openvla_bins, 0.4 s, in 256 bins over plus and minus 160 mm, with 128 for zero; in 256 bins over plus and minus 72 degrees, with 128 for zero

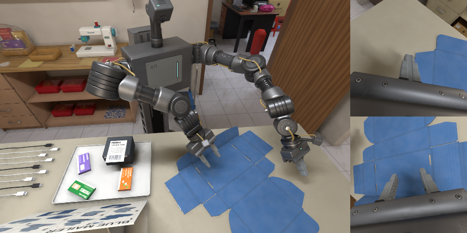R 153 175 701, 53 77 35, -73 62 -28, 50. L 518 226 687, 40 91 5, -83 38 -40, 0. Base. Camera 1544, -1 -73 -68

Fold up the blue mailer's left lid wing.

136 159 137 106 93 107 115 128 128 128 128 128 128 6 128 128 128
